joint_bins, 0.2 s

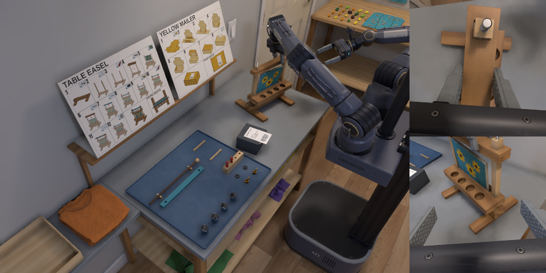R joints -68 -50 -78 135 -26 20 -51, 391 -238 285, 68 60 -43, 66 -75 0, 110. L joints -14 66 38 46 -36 82 -60, 574 -100 266, -6 -27 -96, -98 22 0, 36. Torso joints 552. Base. Camera -62 1347 1159, 45 -57 -69, -79 -61 0

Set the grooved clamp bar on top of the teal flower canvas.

128 128 128 128 128 128 128 254 132 131 126 137 127 117 129 0 128 128 128 128
